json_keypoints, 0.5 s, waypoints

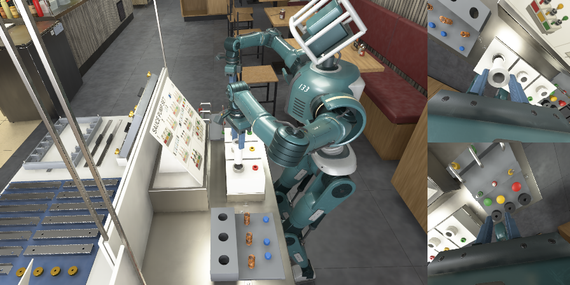R 363 -319 262, 0 0 -100, -34 -94 0, 27. L 368 161 270, 0 1 -100, 40 -92 -1, 43. Base. Camera 418 992 913, 4 -79 -61, -100 0 -6
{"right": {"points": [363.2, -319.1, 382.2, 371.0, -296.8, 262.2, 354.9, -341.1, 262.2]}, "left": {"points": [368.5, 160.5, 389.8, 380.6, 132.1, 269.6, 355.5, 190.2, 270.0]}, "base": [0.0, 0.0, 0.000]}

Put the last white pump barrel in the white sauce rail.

{"right": {"points": [363.2, -319.1, 382.2, 370.9, -296.8, 262.2, 354.8, -341.1, 262.2]}, "left": {"points": [366.5, 160.3, 358.8, 377.2, 135.6, 238.9, 356.4, 184.9, 238.8]}}
